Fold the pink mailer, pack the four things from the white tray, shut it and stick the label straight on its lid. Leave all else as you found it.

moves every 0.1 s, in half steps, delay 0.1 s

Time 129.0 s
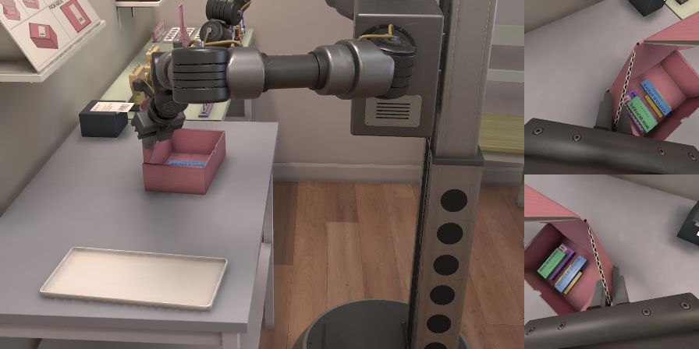C526 R440666693449578464442499581004e506587767 L431666631462578549579501561004e472593539

R510500486500508500500 L513500508500492500500
R506500488500510500504 L507498507502490499500
R505500489499518498500 L506498508502482499500
R502500489497534500500 L506500513502466499500
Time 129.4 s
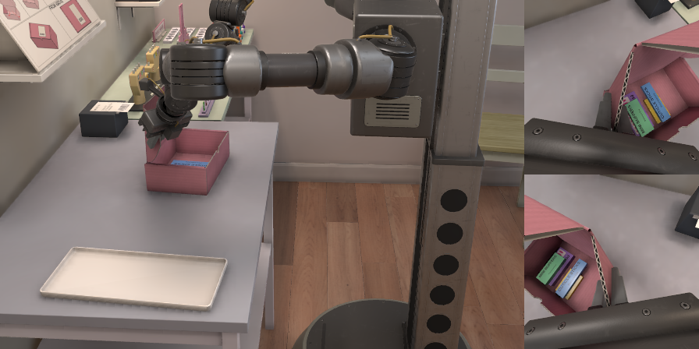C526 R442666691446578470450499587003e503585764 L432666632457578545573501569003e471592542

R502500489498552501500 L507500510500450500500e481474570
R504498488500560500500 L507500510500440500500e480464596
R502498489500560500500 L505498511503438500500
R500498490500558500500 L503498510501442502500
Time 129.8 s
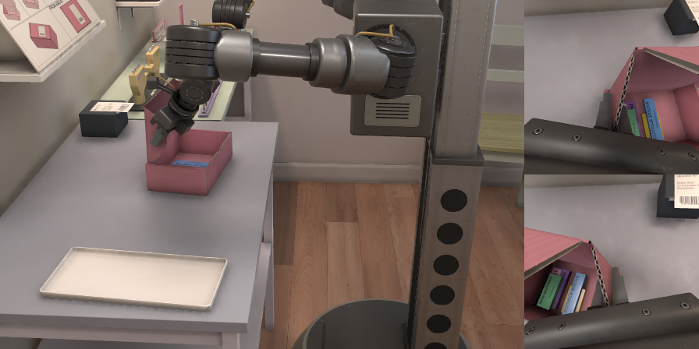C526 R443666689438578493488500599003e494579747 L434666634443578525540500592003e467587560

R499498491501546502500 L501498509500456500500
R499500498500504500500 L500500500500498500500
R500500507500458500526e532516583 L500500493500540500527
R499500513502434499500 L497500490499566498500
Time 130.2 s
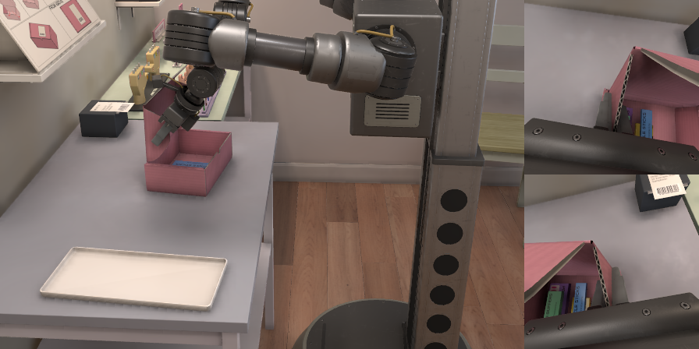C526 R442666689438578492486499599003e492578744 L434666634444578526542500591007e467587563

R502494516500430500500 L496494488500570500500
R512468531500446500500 L503468466501554502500
R528438546498468501500 L513438446501532502500
R545422546498484501500 L530422442500514500500e542448424
